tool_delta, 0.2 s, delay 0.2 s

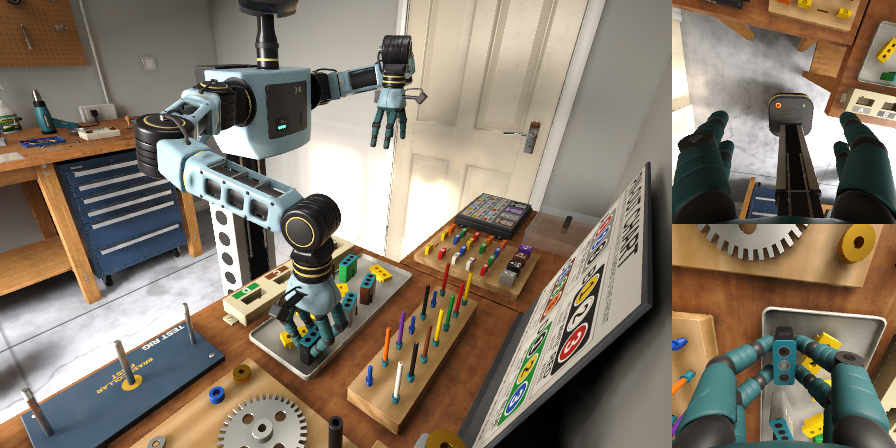R -30 439 431, 0 100 0, -84 0 54, 16, tips 19 -16 131, 19 17 131, -19 16 131, -19 -16 131. L 152 221 963, 0 100 0, -48 0 -88, 112, tips 19 66 131, 19 -66 131, -19 -66 131, -19 66 131. Base. Camera 482, 1 46 89, 100 -2 0

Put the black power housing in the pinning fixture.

R477518432499500460485t500513495i500481492m500481492r500519492 L500500500500500500500 B500500500
